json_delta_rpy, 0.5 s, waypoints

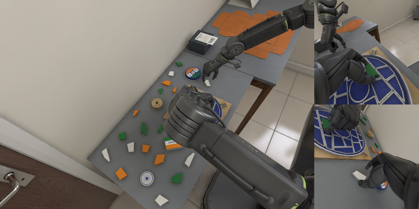R 496 -270 41, 0 0 -100, 68 73 0, 23, tips 13 15 105, 13 64 105, 5 37 62, -8 34 56, -18 33 50. L 413 -110 37, -34 0 -94, 1 100 0, 23, tips 13 -13 105, 12 -62 106, 5 -36 60, -8 -34 54, -18 -33 49. Base. Camera 301 350 757, 39 -40 -83, -81 -58 -9

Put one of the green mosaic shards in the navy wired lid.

{"right": {"position": {"x": 0.3, "y": -0.5, "z": -28.3}, "grip": 0.23, "thumb": {"thumb_x": 0.0, "thumb_y": 4.0, "thumb_z": 0.0}, "index": {"index_x": 0.0, "index_y": -3.5, "index_z": 0.0}, "middle": {"middle_x": -0.6, "middle_y": 0.0, "middle_z": -0.3}, "little": {"little_x": 0.2, "little_y": 0.0, "little_z": 0.1}}, "left": {"position": {"x": 0.2, "y": -1.9, "z": -10.3}, "grip": 0.26, "thumb": {"thumb_x": 0.5, "thumb_y": -1.5, "thumb_z": 0.0}, "index": {"index_x": 0.0, "index_y": 1.5, "index_z": 0.0}, "middle": {"middle_x": -0.1, "middle_y": 0.0, "middle_z": -0.1}, "ring": {"ring_x": -0.1, "ring_y": 0.0, "ring_z": 0.6}, "little": {"little_x": 0.3, "little_y": -0.1, "little_z": 0.0}}, "base": {"forward": -0.1, "left": 0.0, "turn_left": 0.0}}
